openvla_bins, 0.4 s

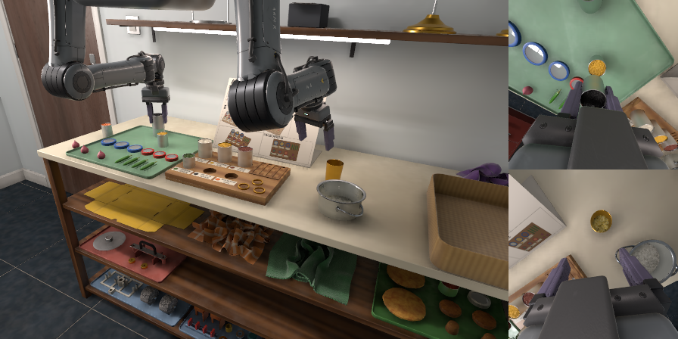R 190 -91 966, 22 76 62, 66 35 -66, 94. L -375 -195 1218, -4 90 44, 100 0 9, 41. Base. Camera 1289, 3 -90 -43

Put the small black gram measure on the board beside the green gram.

128 128 128 128 128 128 255 190 155 70 128 128 128 86 128 128 128
